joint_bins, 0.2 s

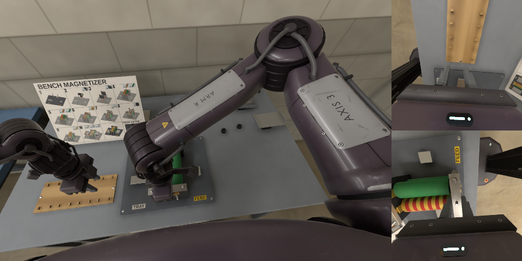R joints 103 -4 -111 111 -65 4 -67, 293 68 967, 0 0 -100, -100 -1 0, 21. L joints 106 77 -126 123 -71 -8 -135, 349 328 943, 0 0 -100, 100 2 0, 33. Torso joints 810. Base. Camera 128 -6 1511, 58 -7 -81, -12 -99 0

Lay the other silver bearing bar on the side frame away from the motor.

127 127 126 127 129 127 127 38 128 128 128 128 128 128 128 76 128 128 128 128
